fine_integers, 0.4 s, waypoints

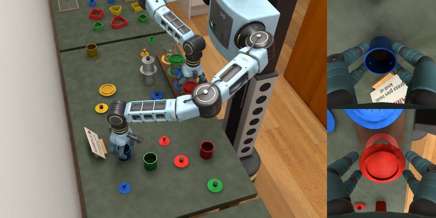R 246 63 103, 0 0 -100, -100 10 0, 75, tips 19 -44 131, 19 47 131, -19 48 131, -19 -44 131. L 596 264 44, 0 0 -100, 70 72 0, 33, tips 19 23 131, 19 -26 131, -19 -27 131, -19 24 131. Base. Camera 672 1034 1128, -20 -64 -74, -96 30 0
24627,6315,10340,-21075,23285,11,7481,1867,-4434,13095,1857,4667,13113,-1857,4754,13122,-1857,-4441,13110,59587,26358,4438,-11784,-29088,-4,3295,1934,2309,13051,1857,-2606,13103,-1857,-2675,13091,-1857,2385,13084,0,0,0

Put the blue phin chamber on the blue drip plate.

26631,5190,13575,-21073,23283,5,8128,1866,-4928,13085,1857,4867,13113,-1857,4854,13122,-1857,-4918,13100,56470,25497,6323,-12158,-28927,16,1822,1834,1409,12851,1857,-1167,12676,-1857,-1145,12652,-1857,1085,12677,4,2,-2
